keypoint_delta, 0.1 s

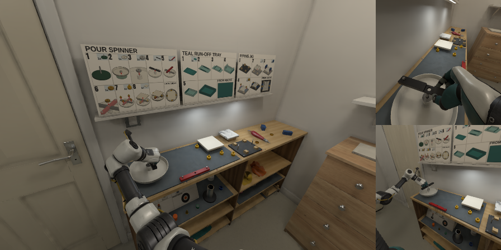R -190 490 578, -24 87 42, 87 0 50, 8, tips 15 31 124, 15 64 125, 6 45 62, -10 43 56, -22 42 51. Base. Head -38 24. Camera 618, 1 44 90, 100 -2 0

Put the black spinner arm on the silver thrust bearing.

R491503497511500506498500496t503526489i505473489m500499501r500500500l500500500 B500500500
